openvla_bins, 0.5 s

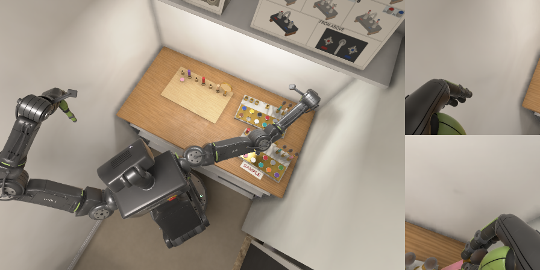R 549 -182 1208, 0 32 95, 66 -71 24, 2, tips 15 37 124, 23 52 125, 6 55 125, -10 43 56, -22 42 51. L -519 -109 851, 1 32 95, 47 83 -28, 96, tips 15 12 123, 21 -106 124, 4 -106 125, -13 -107 122, -28 -104 102. Base. Camera 1304, 0 -32 -95

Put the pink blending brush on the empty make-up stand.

128 139 161 128 128 128 0 128 128 128 128 128 128 128 128 128 128 128 128 128 128 128 128 128 128 128 128 128 255 128 128 128 128 128 128 128 128 128 128 128 128 128 128 128 128 128 128
